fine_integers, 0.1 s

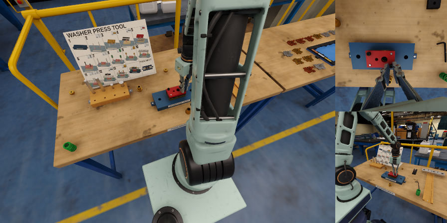R 409 -133 90, -1 0 -100, 28 -96 0, 12. Base. Camera -15 112 625, 50 -18 -85, -34 -94 0
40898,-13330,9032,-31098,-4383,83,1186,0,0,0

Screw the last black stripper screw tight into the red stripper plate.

40763,-13382,9039,-31282,2978,120,681,-3,-1,0
